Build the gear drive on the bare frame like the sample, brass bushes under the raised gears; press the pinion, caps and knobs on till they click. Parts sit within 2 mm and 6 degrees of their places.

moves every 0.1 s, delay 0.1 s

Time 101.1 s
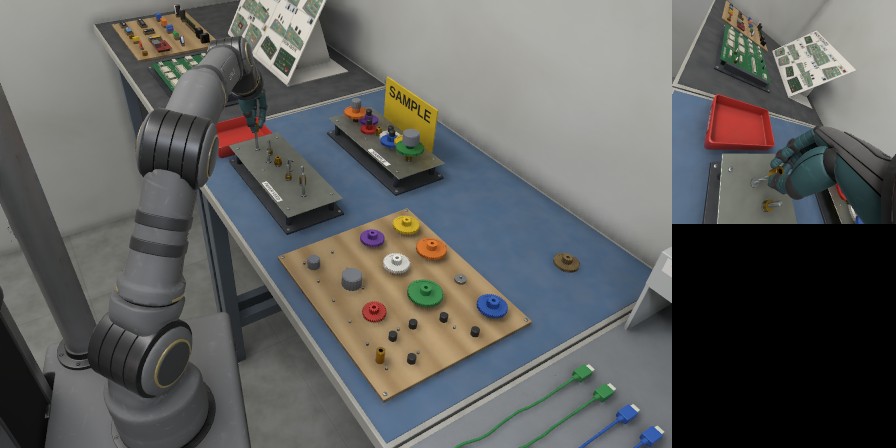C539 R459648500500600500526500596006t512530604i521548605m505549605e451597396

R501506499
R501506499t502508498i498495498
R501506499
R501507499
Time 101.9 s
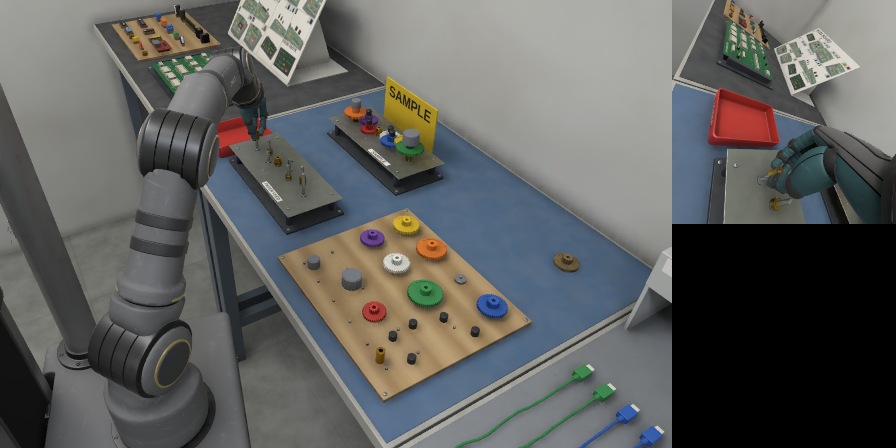C539 R459653500500600500526500596006t513530605i520548605m505549605e451597396

R501507500
R501506500
R500506500
R500506499
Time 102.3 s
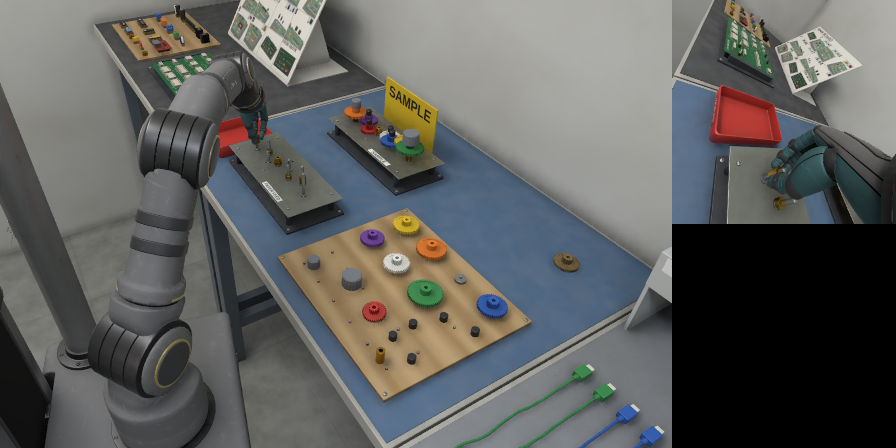C539 R459655500500600500526500596006t513530605i520548605m505549605e451598396

R501507499t500503499i500498499m500499500
R501507499t500499500i501500500m500499500
R501505499i500501500m500501500
Rt500499500i499502500m500502500
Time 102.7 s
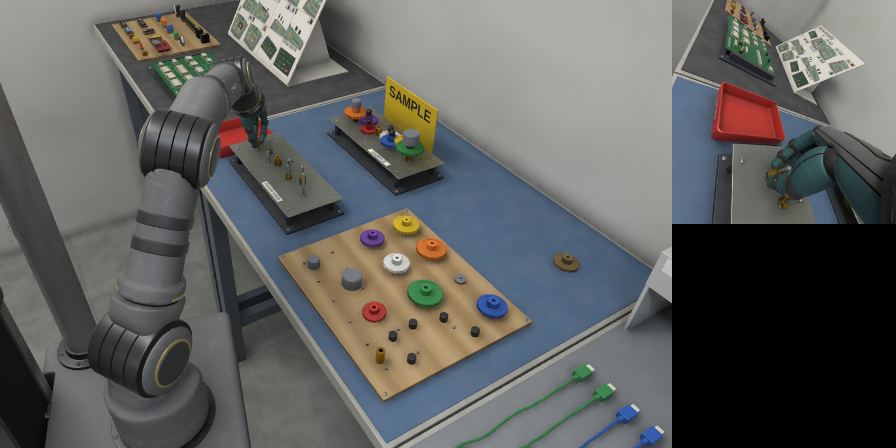C539 R459657500500600500526500596007t513529605i520549605m505549605e451598397

Rt500498500i499503500m500503500
Rt500497500i500503500m500503500
Rt500496500i500505500m500504500
Ri500503500
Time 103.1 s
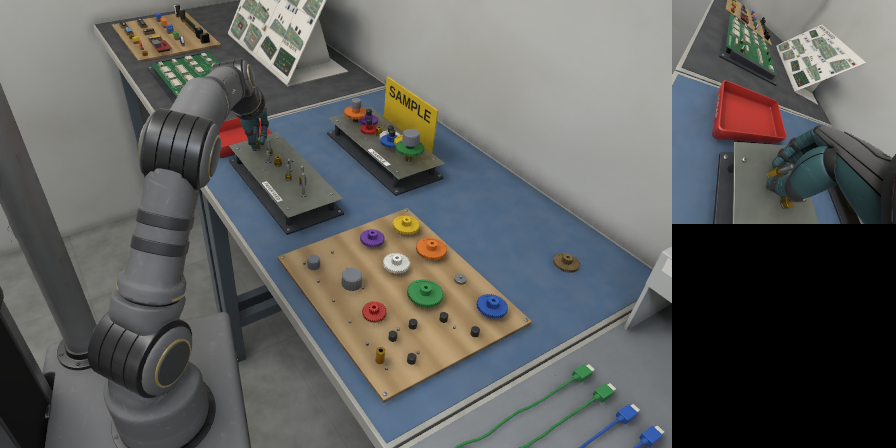C539 R459658500500600500526500596012t512527605i519551605m505552605e451598397

Ri500502500
hold
R501493499
R501486499
R501472499
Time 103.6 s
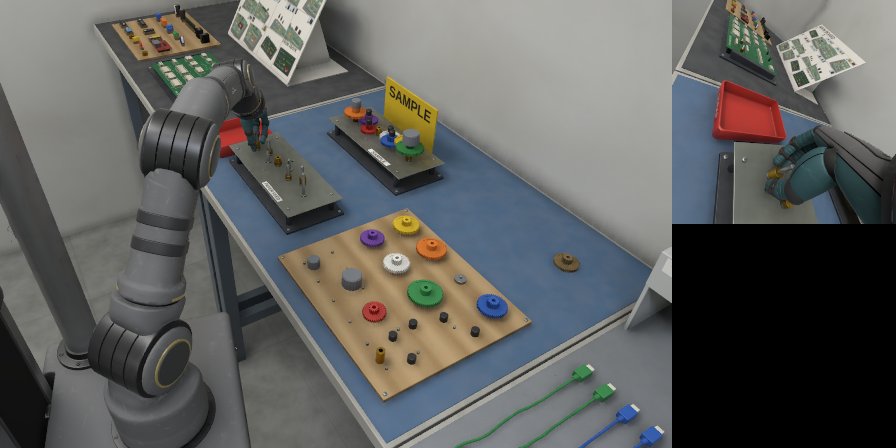C539 R459658500500600500526500596018t512524605i520555605m505555605e451598397

R501463498500501500500
R504459491500502500500
R509463480500503500500
R517476464500506500500
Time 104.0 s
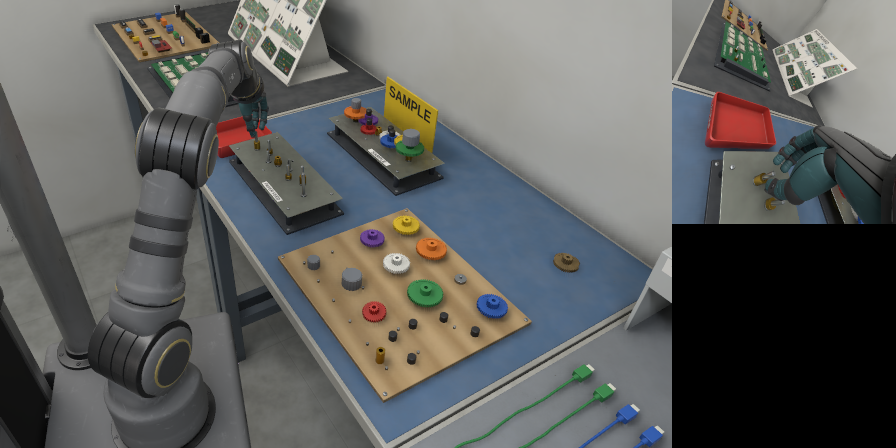C539 R459648500500600500527500596018t512524605i520555605m505555605e450597395

R523488450500508500500
R528499439500510500500
R530503433500511500500
R531506431499511500500
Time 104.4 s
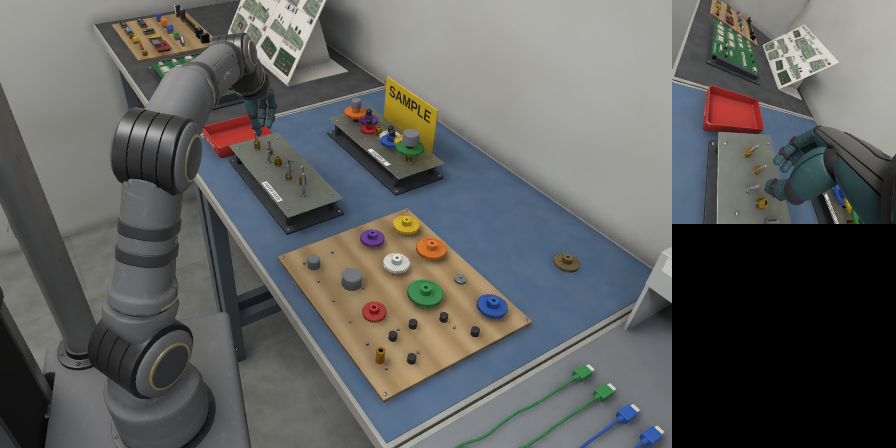C539 R465642486500600500534500594018t512524605i520555605m505555605e447590383

R532506430499511500500
R532507430499511500500
R532506430500512500500
R532507430499512500500
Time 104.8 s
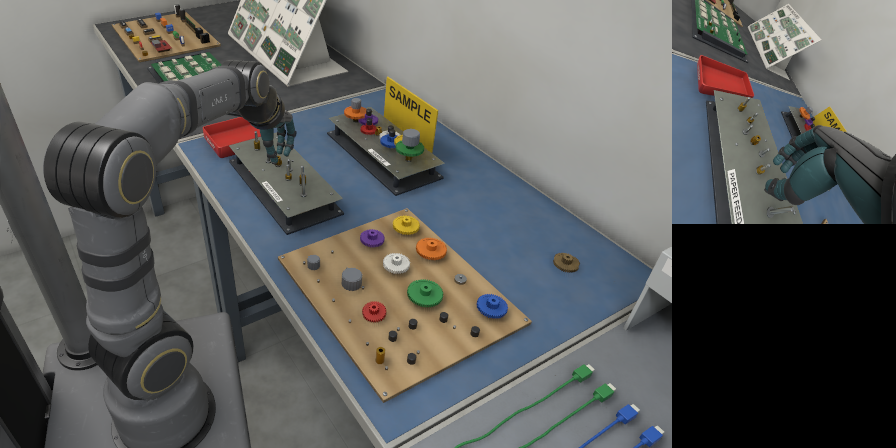C539 R475644464500600500546500589018t512524605i520555605m505555605e437586367

R532507430499512500500
R532508431499511500500
R532509431499511500500
R532511431499511500500
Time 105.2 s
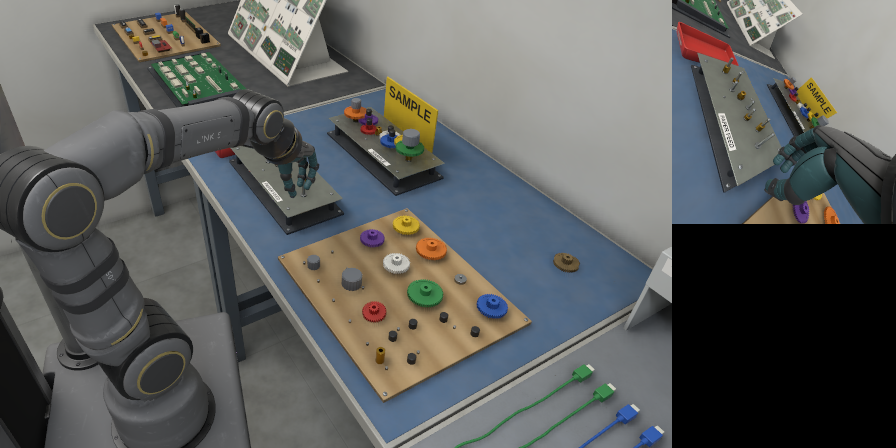C539 R485646441500600501557499582018t512524605i520555605m505555605e427587355

R531513431499511501500
R531514432499511500500
R531514432500511500500
R531514432499511500500
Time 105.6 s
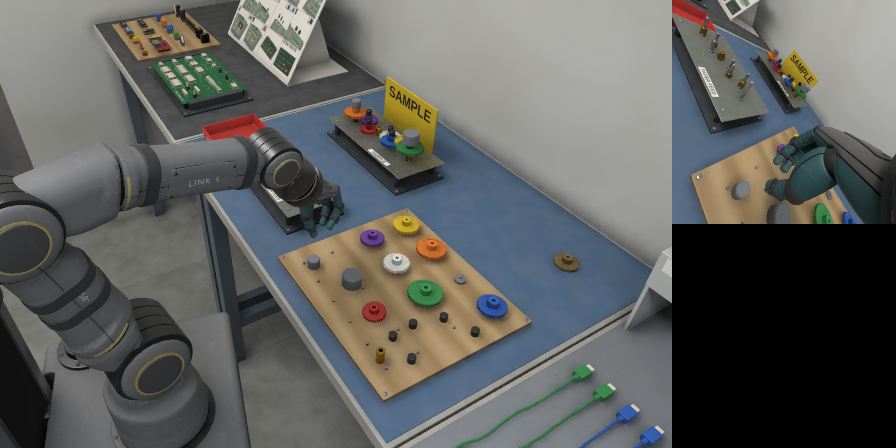C539 R495650419500600500567500575018t512524605i520555605m505555605e420590348

R532514432499512500500
R532515432499512500500
R532515432499511500500
R531514434499511500500
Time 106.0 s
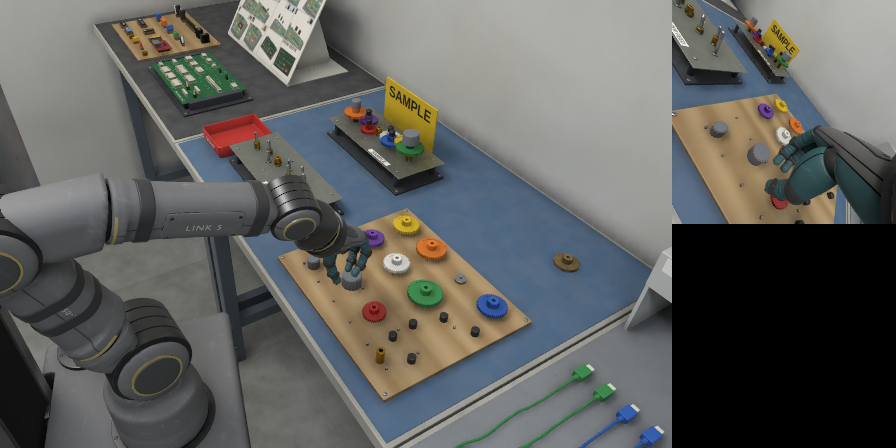C539 R504655397500600501576500565018t512524605i520555605m505555605e417591346

R529513438499510500500
R524510449499509500500
R518508462
R511505478499504500500
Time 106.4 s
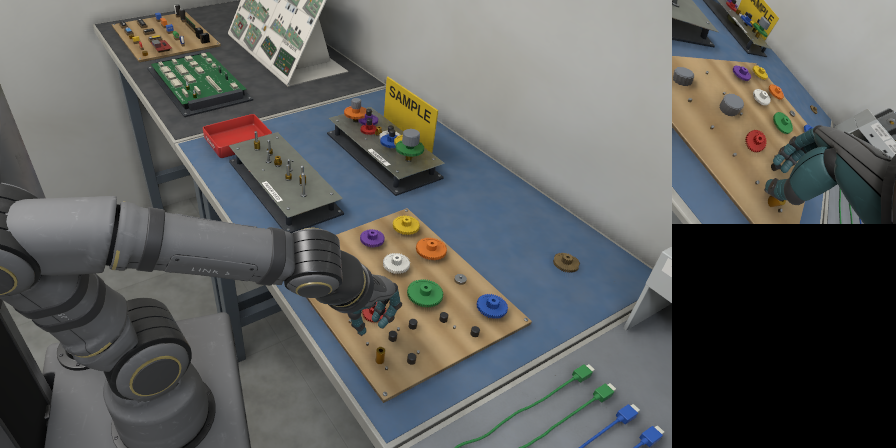C539 R513659377500600501583500556018t512524605i520555605m505555605e420591345

R506502490
hold
hold
hold
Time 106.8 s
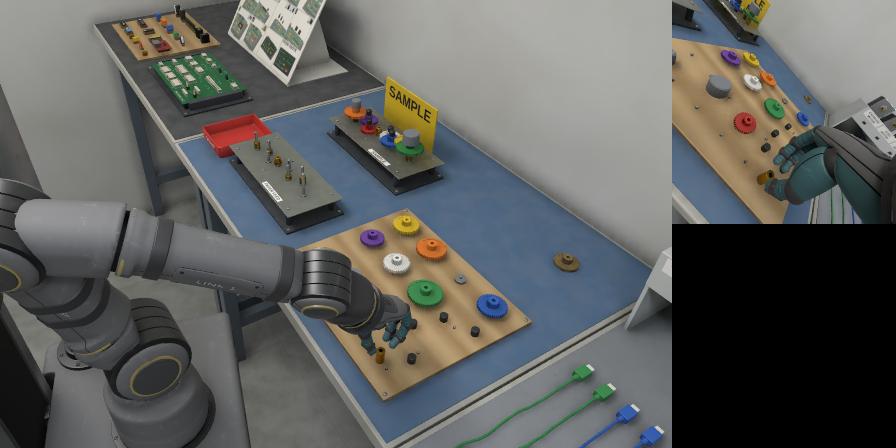C539 R516661371500600500585500553018t512524605i520555605m505555605e422590346

hold
hold
R500501501
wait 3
R501505500
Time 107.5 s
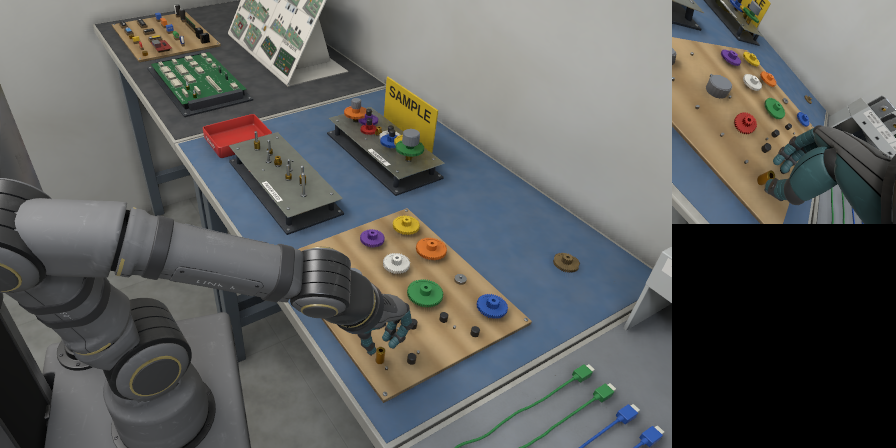C539 R516661372500600500585500553018t512524605i520555605m505555605e421590346

R501511500t500504500i500497500m500497500
R501515500t500506500i500495500m500495500
R501514500t500506500i500495500
R500510500t500506500i500494500m500495500
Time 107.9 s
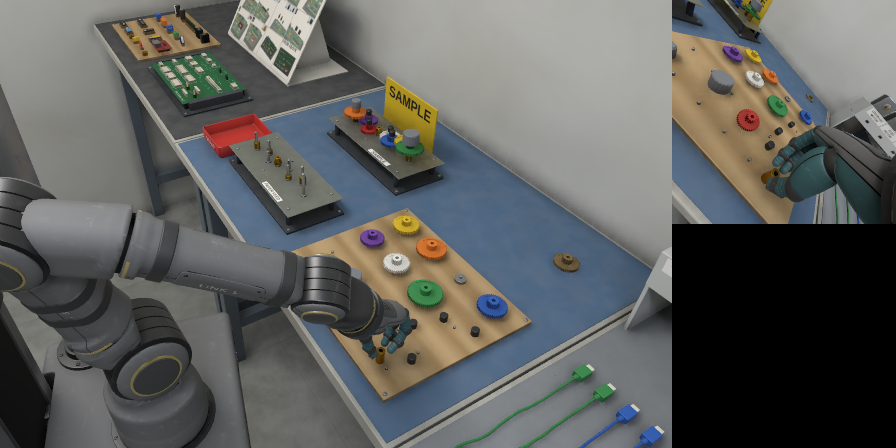C539 R516664372500600500585500553011t512528605i520551606m505552605e423590346

Rt500505500i500494500m500495500
Rt500502499i500499499m500499499
Rt501507497i500498498m500498498
Rt501509496i499498498m500498498
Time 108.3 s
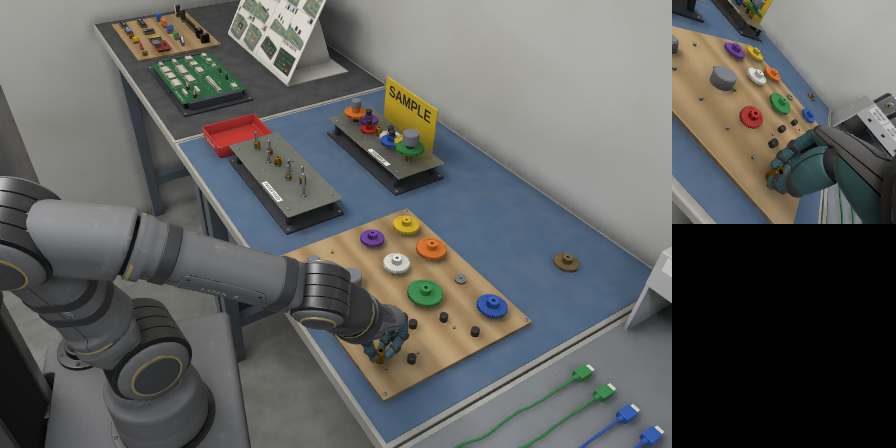C539 R516666372500600500585500553007t512529605i520548606m505549605e423590346

R501500500
Rt501507498i499496499m500496499
hold
hold
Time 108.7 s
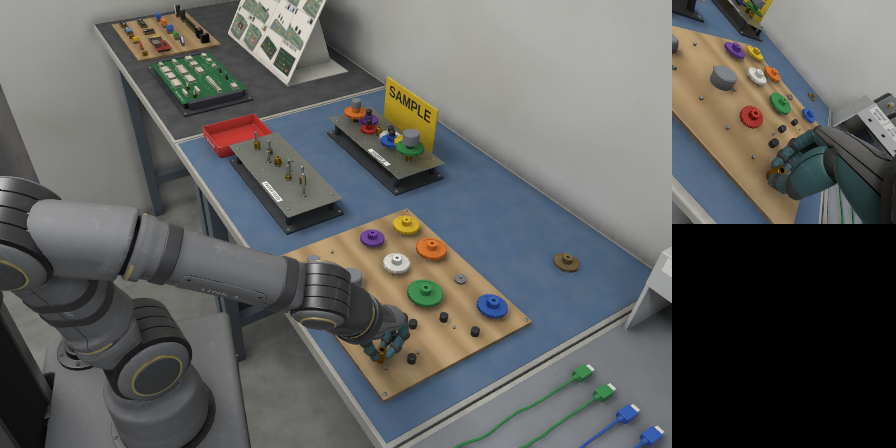C539 R516666372500600500585500553006t513531604i520549605m505550605e423590346

R501490500
R501482500
R499478504
R496482511500499500500
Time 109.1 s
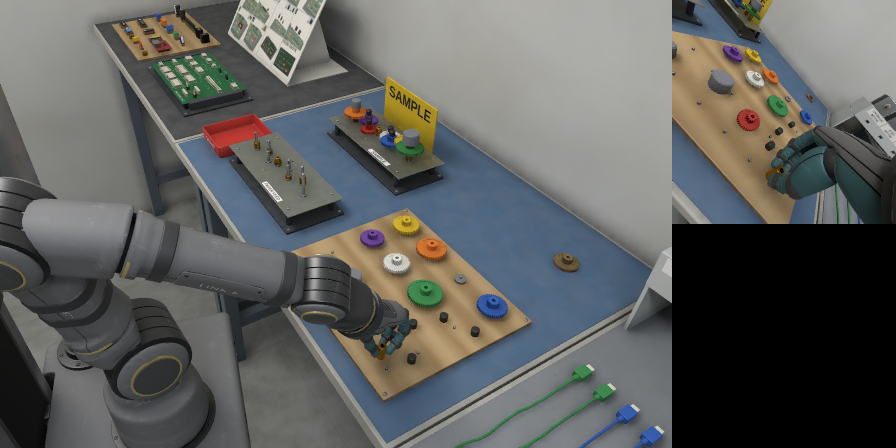C539 R516663372500600500585500553006t513531604i520549605m505550605e423590346

R492485525500498500500
R487486539
R482485553500497500500
R478485562500497500500
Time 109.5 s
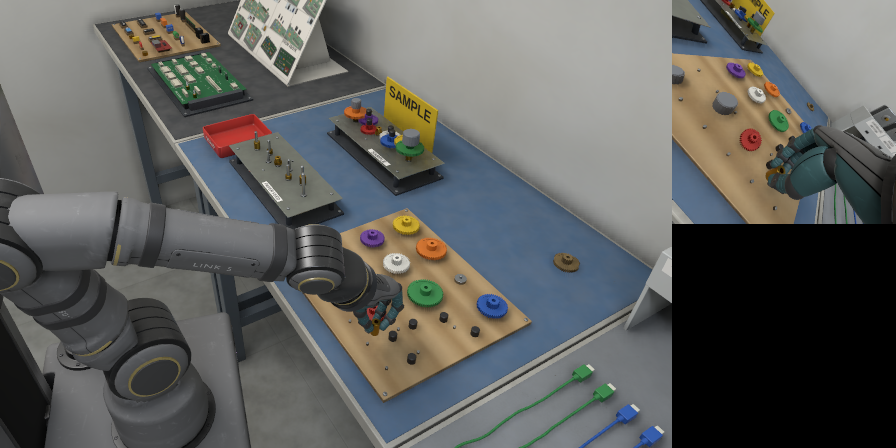C539 R513657380500600500584500555006t513531604i520549605m505550605e420590347

R476486566501496500500
R476487568501496500500
R476487568501496500500
R476486569501496500500
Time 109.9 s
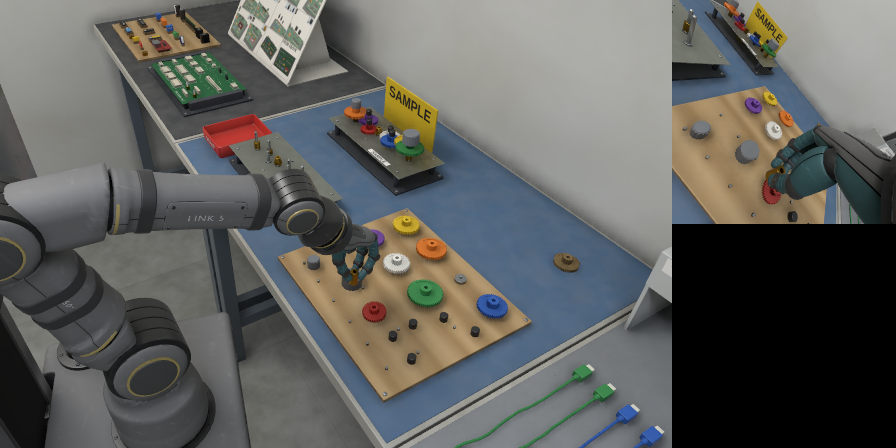C539 R506653401500600500581500558006t513531604i520549605m505550605e417591349

R476486569
R476486569501496500500
R476486568
R476486568501496501500
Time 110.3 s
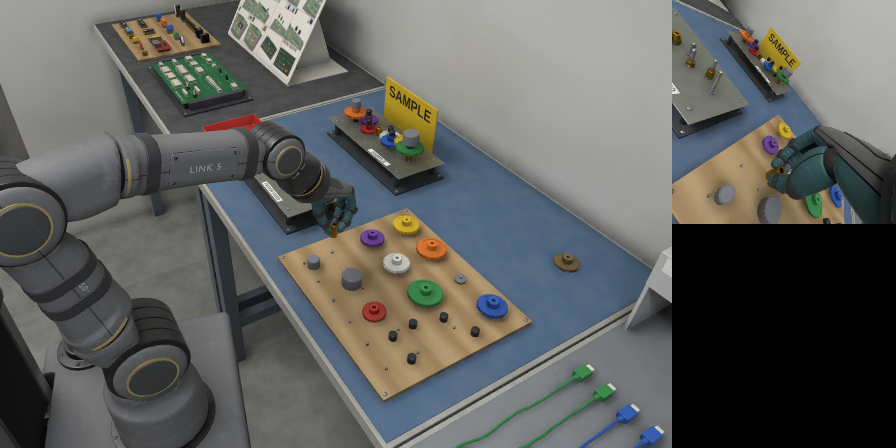C539 R498648424501600499579500561006t513531604i520549605m505550605e420589354

R476486568501496501500
R477486568501496501500
R478489563501496500500
R481492556
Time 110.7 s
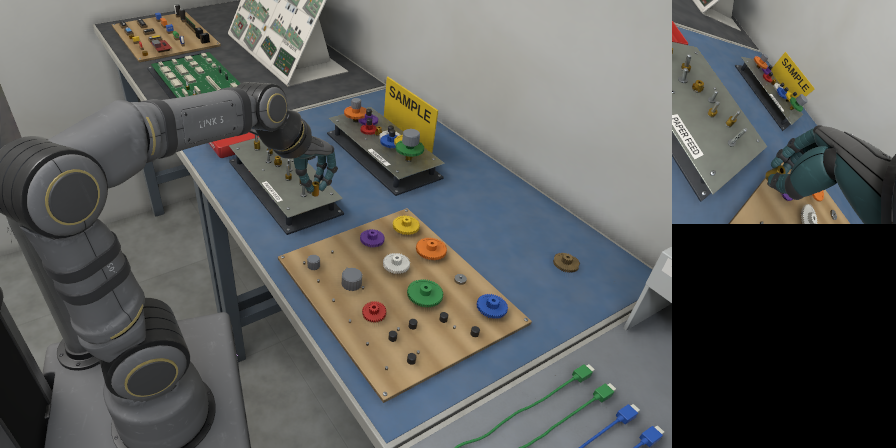C539 R490644446500600499577501564006t513531604i520549605m505550605e427587361

R486496541501498500500
R491499527
R496501513
hold
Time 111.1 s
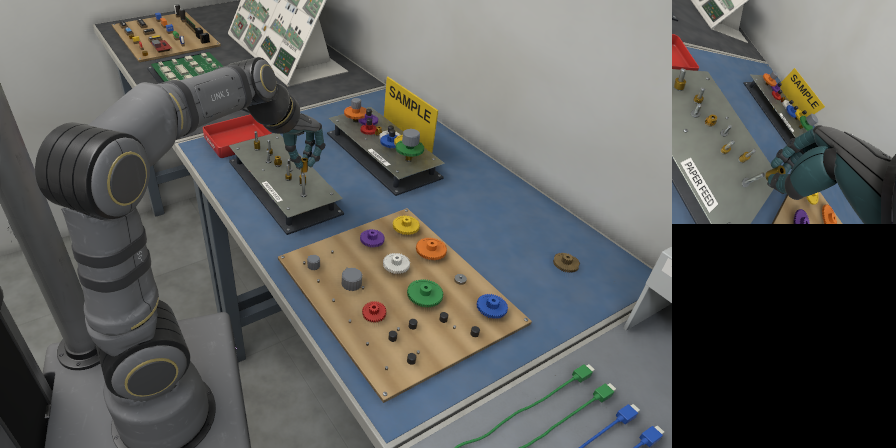C539 R485643459500600500575500566006t513531604i520549605m505550605e437586368

hold
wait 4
R501499498
hold
hold
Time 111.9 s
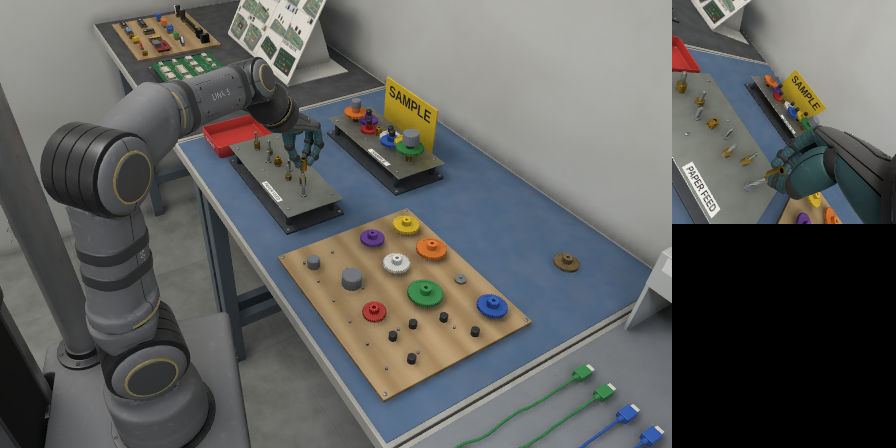C539 R485643460500600500575500566006t513531604i520549605m505550605e438587369

R501500499
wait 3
R500502499
R500503499
R500505499
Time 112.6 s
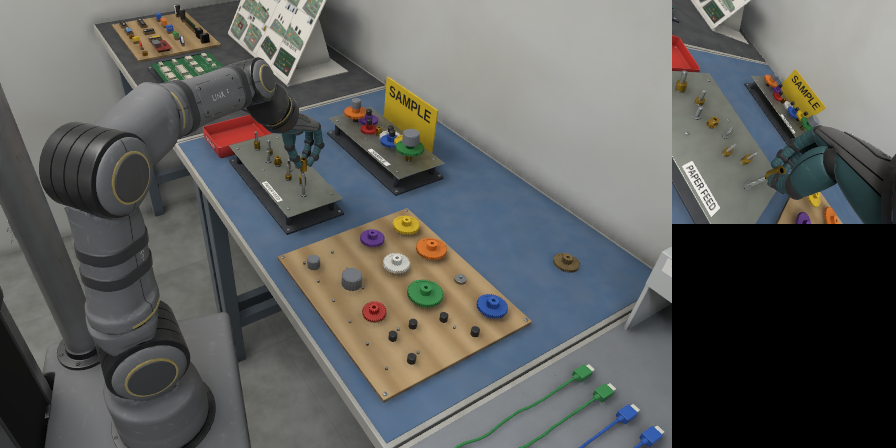C539 R485643460500600500575500566006t513531604i520549605m505550605e437587368

R500505499
R501506500
R501506500t500507498m500496498
R501507500
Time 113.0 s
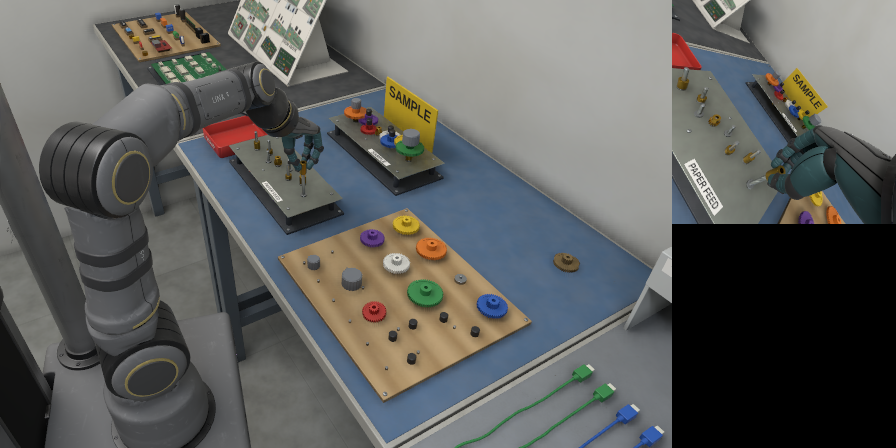C539 R485645460500600500575500566006t513531604i520549605m505550605e437587368

R500507499
R500507499
R500507499
R500507499
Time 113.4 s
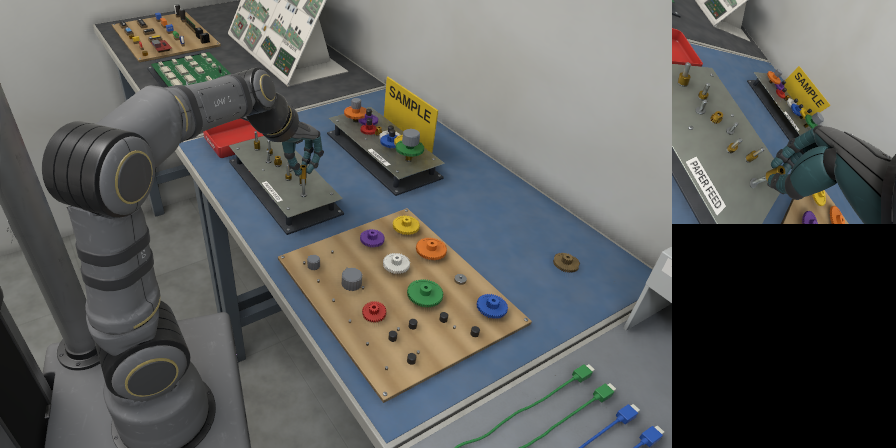C539 R485647460500600500575500566006t513530604i520549605m505549605e438587369

R501507499
R501507499
R501507499
R501507499
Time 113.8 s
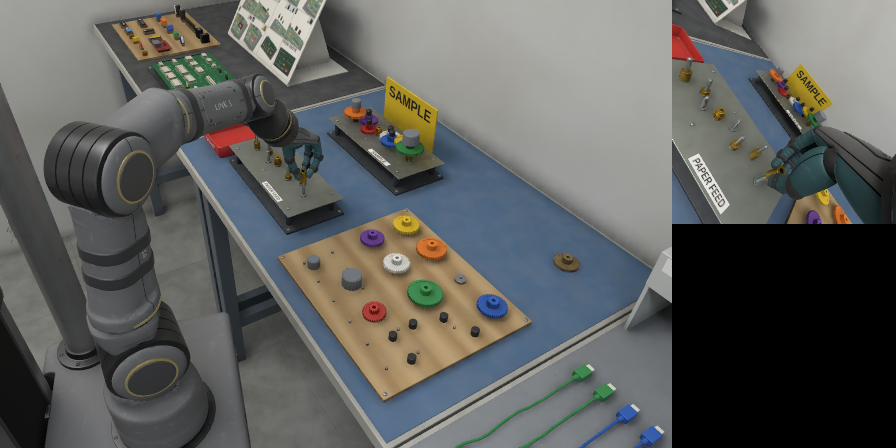C539 R485650460500600500575500566006t513530604i520549605m505549605e438587369

R500507499
R501507499
R501507500
R501507500
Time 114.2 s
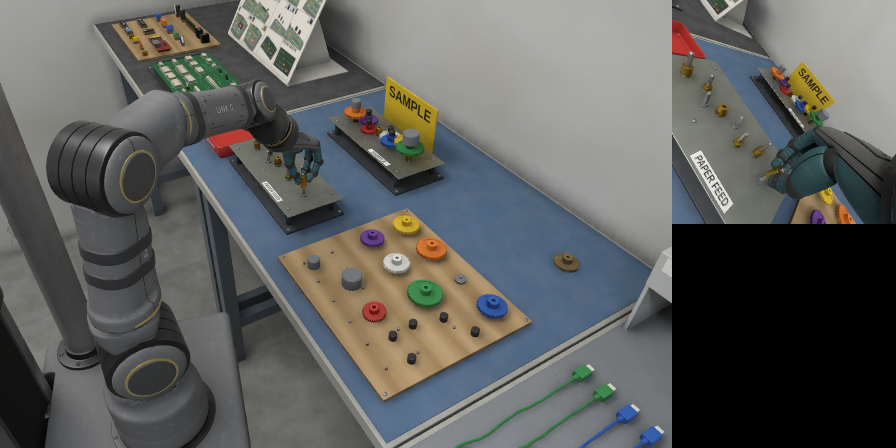C539 R485652460500600500575500566006t513531604i520549605m505549605e439587369

R500507500
R500507499
R500507499t500503499i500498499m500498499
R501507499t501500500i500501500m500499500
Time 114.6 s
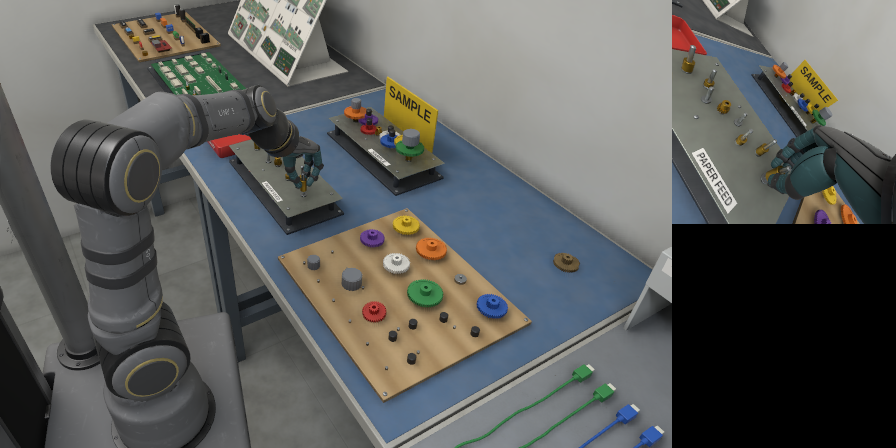C539 R485655460500600500575500566006t513530604i520549605m505549605e440587370

R501506499t500499500m500501500
Rt500498500i500502500m500502500
Rt500498500i500502500m500503500
Rt500497500i500503500m500503500
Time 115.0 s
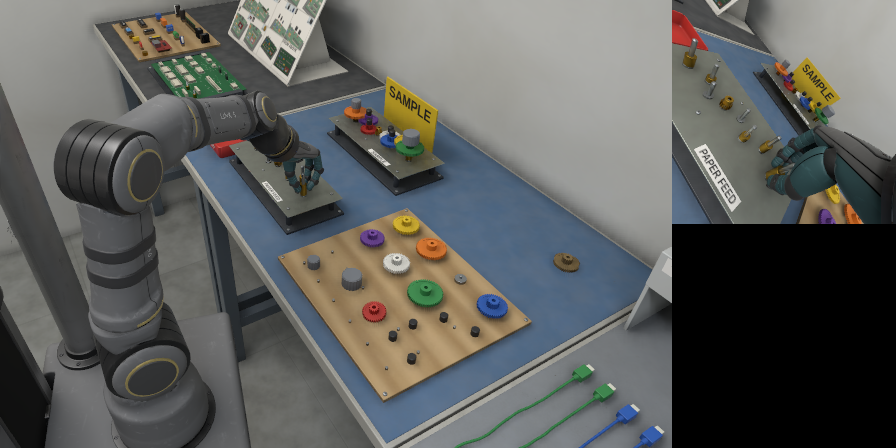C539 R485657460500600500575500566009t513529605i520550605m505550605e440587370

Rt500496500i500504500m500503500
hold
R501498500
R501494500m500501500
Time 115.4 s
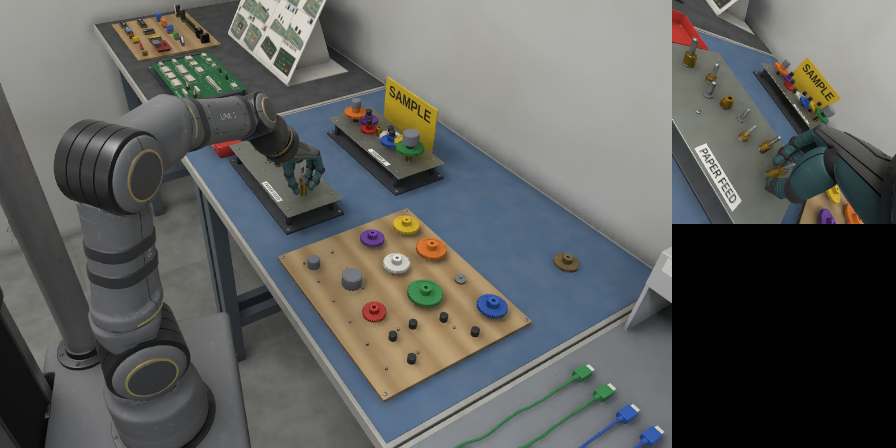C539 R485657460500600500575500566016t513525605i520554605m505554605e440587370

R501488499
R503480496
R508475492t500498500i500502500m500502500
R518479483
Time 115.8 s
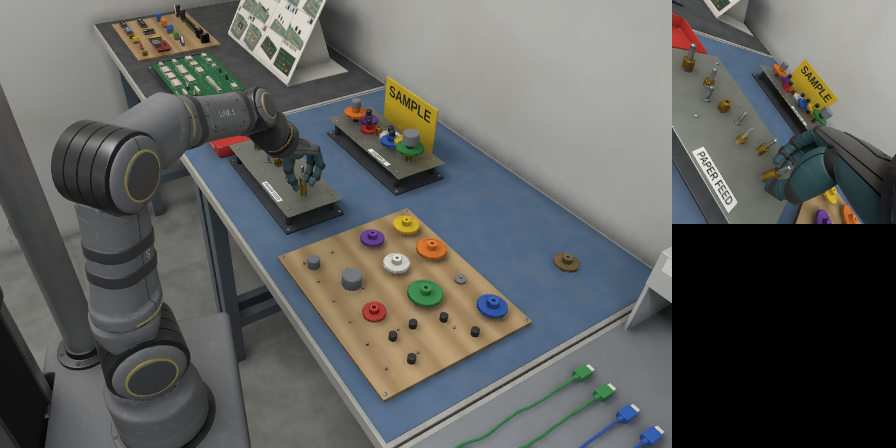C539 R485654460500600500575500566018t513524605i520555605m505555605e439587370

R528488474
R539501464
R545510458
R549515453
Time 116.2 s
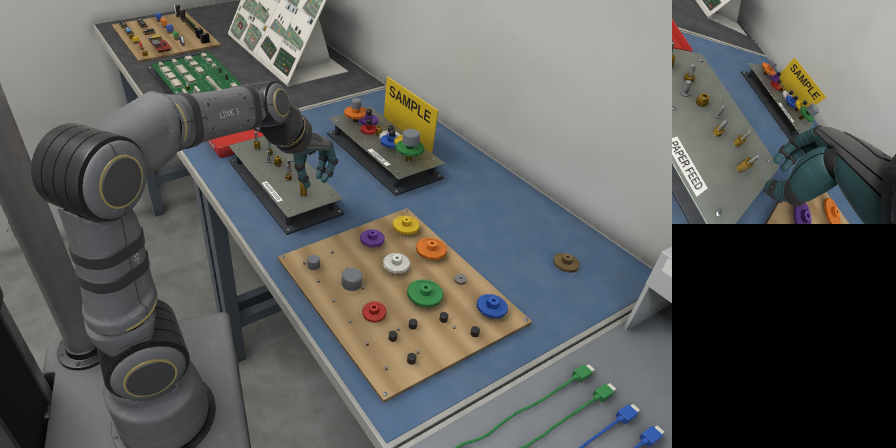C539 R492649453500600500575500566022t513523605i520557605m505556605e436586367

R550517452
R551517452
R551517452
R549517454
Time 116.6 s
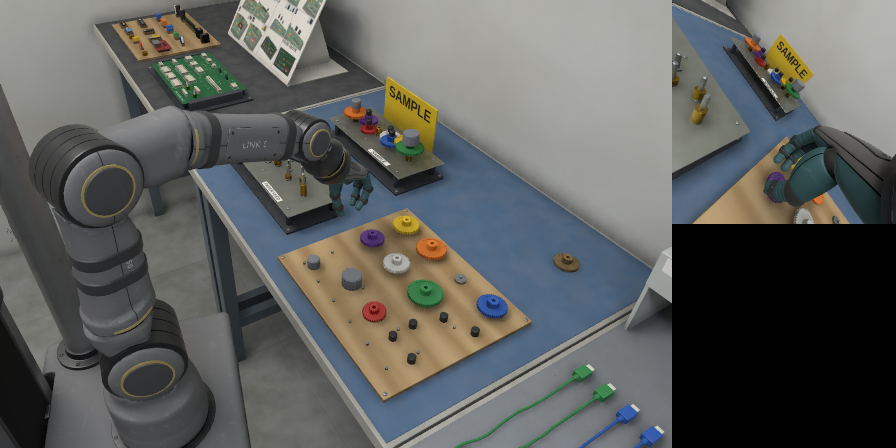C539 R508654438500600500575500566022t513522605i520557605m505557605e436586365

R545515457
R536512466
R527509474
R515505485
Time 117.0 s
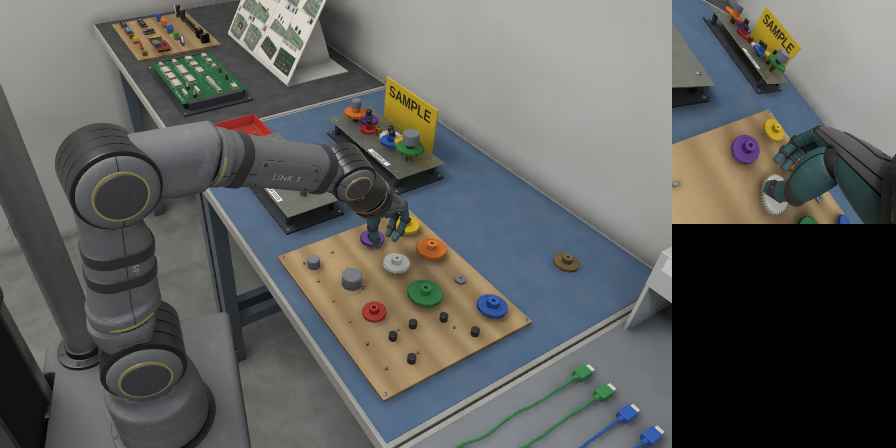C539 R522659424500600500575500566022t513522605i520557605m505557605e442586366

hold
hold
hold
hold
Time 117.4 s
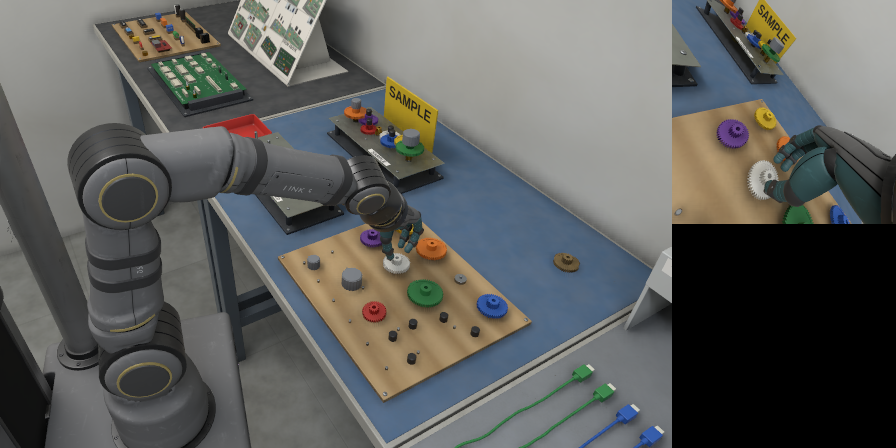C539 R526661420500600500575500566022t513522605i520557605m505557605e444587366

hold
hold
R500500500
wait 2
R500505500
R500510500t500503500i500498500m500497500
R500513500t500506500i500495500m500495500
R501512500m500495500
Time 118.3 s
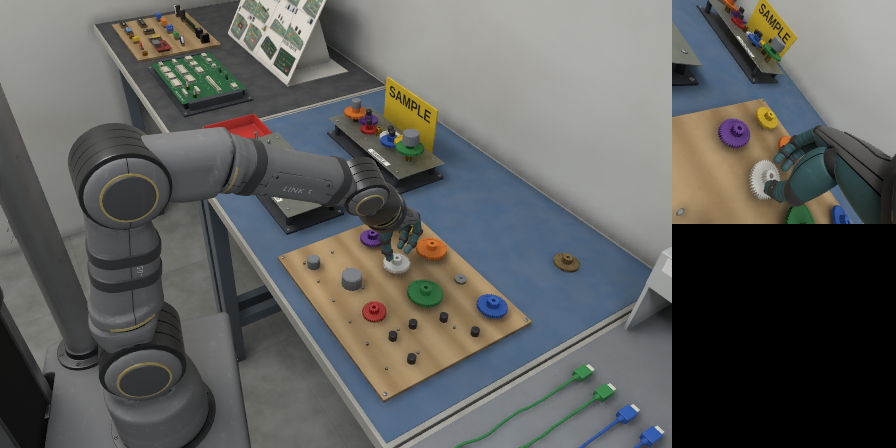C539 R526662420500600500575500566021t513523605i520556605m505556605e444587366

Rt500505500i500495500m500495500
R501504500t500505500i500495500m500495500
Rt499500500i500495500m500499500
Rt500501500i499498500m500499500
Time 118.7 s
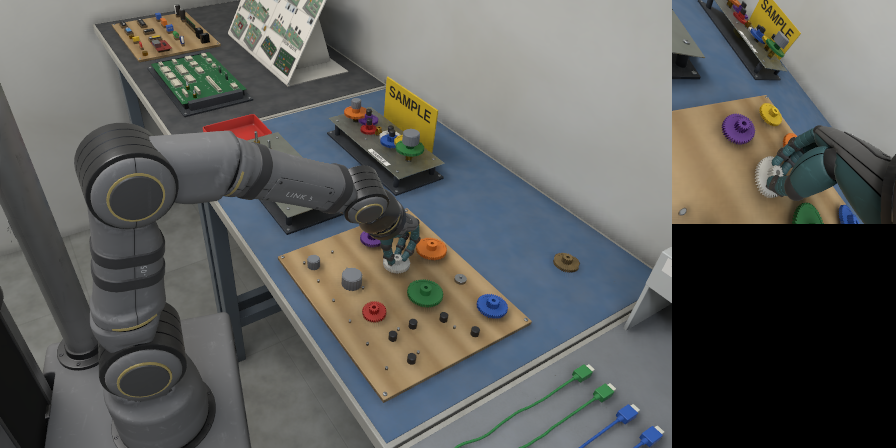C539 R526665420500600500575500566010t513528605i521551605m505551606e445587366

R500501499t500506498i499499499m500497498
Rt501510497i499498499m500496498
hold
Ri499496499m500495499
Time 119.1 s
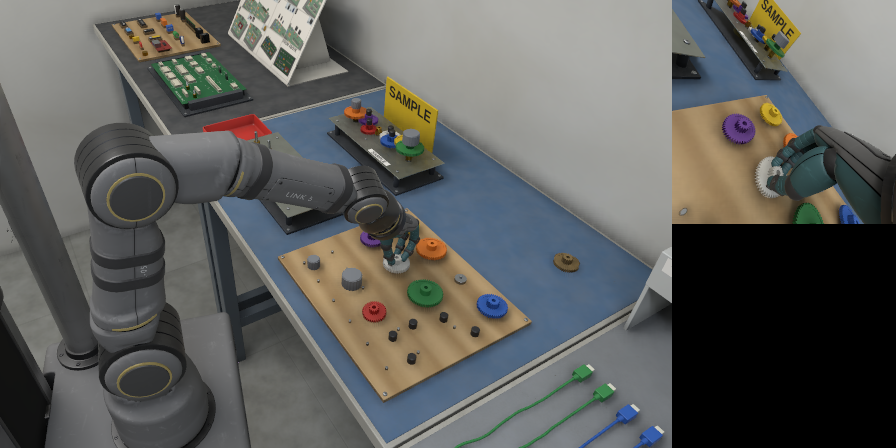C539 R526665420500600500575500566009t513529605i520550605m505550605e445587366

hold
hold
R500491500
R500482500
R498478504500499500500
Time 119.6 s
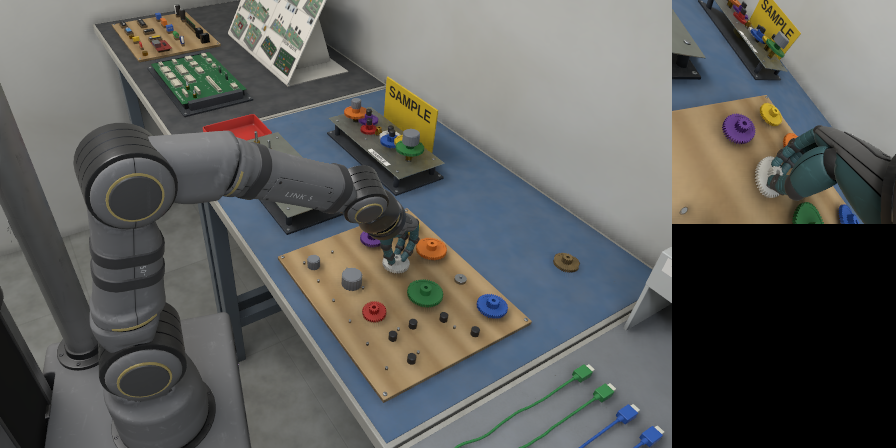C539 R526664420500600500575500566008t513529604i520550606m506550606e445587366

R493479509
R484480520500498500500
R474478531500498500500
R466475542500497500500
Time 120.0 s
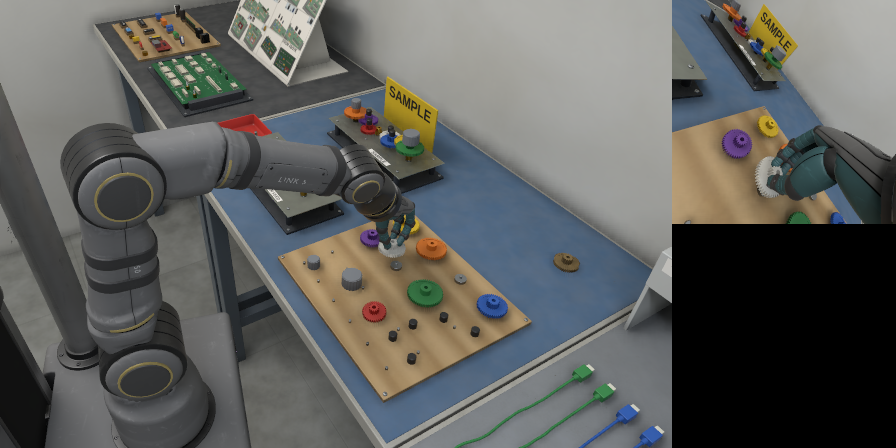C539 R523657424500600500574500567008t513529604i520550606m506550606e442587366

R460474549500496500500
R457474552500496500500
R456473554500496500500
R456474554500496500500
